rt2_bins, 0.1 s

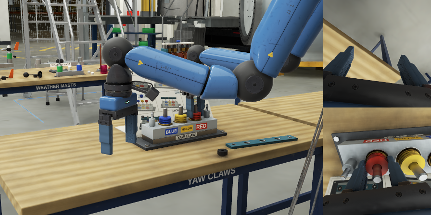R 555 -193 91, 0 0 -100, 38 93 0, 44. L 490 408 149, 0 0 -100, 0 100 0, 94. Base. Camera -67 1209 463, 47 -85 -22, -88 -48 1

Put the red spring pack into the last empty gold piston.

0 128 128 128 128 128 128 96 128 128 128 128 128 128 0 128 128 128
